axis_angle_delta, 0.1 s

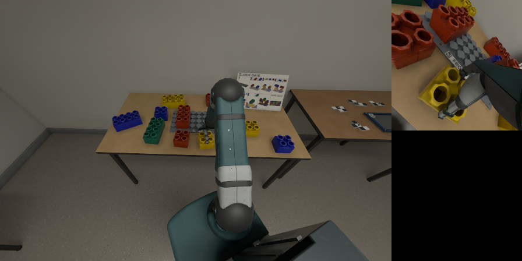R 554 -183 69, -22 4 -97, 92 -31 -22, 96, tips 15 -10 123, 21 104 125, 4 105 125. Base. Camera 11 141 856, 60 -27 -75, -41 -91 0

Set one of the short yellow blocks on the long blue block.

position: 0.0 0.0 0.0; gripper: 8.5; thumb: 0.0 0.7 0.0; index: 0.0 -0.5 0.1; middle: 0.0 -0.5 0.0
base: 0.0 0.0 0.0
